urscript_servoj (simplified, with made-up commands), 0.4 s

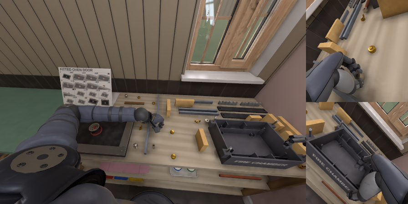R joints 53 81 -49 101 97 -61 -20, 508 -401 185, 0 0 -100, 82 57 0, 63, tips 15 8 124, 23 86 126, 6 86 125, -10 40 66, -21 39 60. L joints 51 57 -76 118 38 -55 45, 482 177 21, 0 0 -100, -91 42 0, 12, tips 15 -31 124, 24 -59 125, 6 -56 125, -10 -40 65, -21 -39 58. Torso joints 660. Base. Head 26 42. Camera 125 37 598, 67 33 -67, 44 -90 0
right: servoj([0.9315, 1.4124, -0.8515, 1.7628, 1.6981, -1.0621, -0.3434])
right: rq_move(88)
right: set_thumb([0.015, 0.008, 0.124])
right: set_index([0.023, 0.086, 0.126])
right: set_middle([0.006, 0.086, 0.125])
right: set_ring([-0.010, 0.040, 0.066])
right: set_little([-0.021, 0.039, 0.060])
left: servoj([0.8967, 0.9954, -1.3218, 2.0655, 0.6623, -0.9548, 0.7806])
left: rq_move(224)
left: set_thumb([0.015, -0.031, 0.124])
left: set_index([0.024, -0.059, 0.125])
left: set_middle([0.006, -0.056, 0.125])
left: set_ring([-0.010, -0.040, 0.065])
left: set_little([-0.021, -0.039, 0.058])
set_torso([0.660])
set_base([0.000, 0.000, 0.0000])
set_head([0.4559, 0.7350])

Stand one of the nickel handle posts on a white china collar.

right: servoj([0.9312, 1.4135, -0.8515, 1.7639, 1.6986, -1.0615, -0.3434])
right: rq_move(87)
right: set_thumb([0.015, 0.007, 0.124])
left: servoj([0.9129, 1.0086, -1.3124, 2.0831, 0.6882, -0.9691, 0.7723])
left: rq_move(255)
left: set_thumb([0.016, -0.041, 0.121])
left: set_index([0.022, -0.054, 0.124])
left: set_middle([0.005, -0.051, 0.123])
left: set_ring([-0.010, -0.040, 0.061])
left: set_little([-0.021, -0.039, 0.055])
set_base([0.000, 0.000, -0.0003])
